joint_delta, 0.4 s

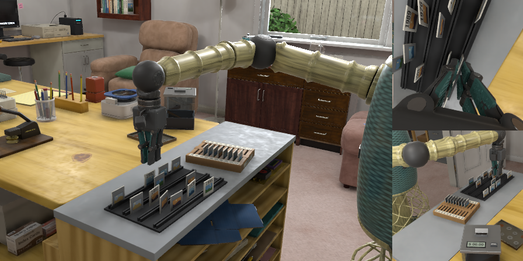R joints 101 3 83 80 103 86 -12, 730 241 105, -2 -1 -100, 100 -3 -2, 10. Torso joints 484. Camera 123 1116 550, 44 -84 -32, -88 -48 3

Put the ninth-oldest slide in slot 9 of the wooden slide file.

R481374502346489502497500 T499
